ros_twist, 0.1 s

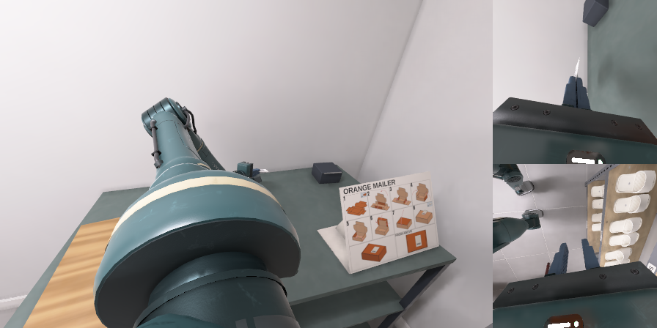R 320 -127 152, 16 1 -99, 98 9 16, 27. L 289 733 172, 75 61 -25, -13 -23 -96, 0. Base. Head 74 30. Camera 55 87 606, 24 83 -50, 96 -28 0

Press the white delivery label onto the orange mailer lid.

right_twist: {linear: {x: 0.000, y: 0.000, z: 0.000}, angular: {x: 0.00, y: 0.00, z: 0.00}}
right_gripper: {position: 0.027}
left_twist: {linear: {x: 0.000, y: 0.000, z: 0.000}, angular: {x: 0.00, y: 0.00, z: 0.00}}
left_gripper: {position: 0.000}
cmd_vel: {linear: {x: -0.002, y: 0.000}, angular: {z: 0.45}}
head: {pan: 0.00, tilt: 0.00}
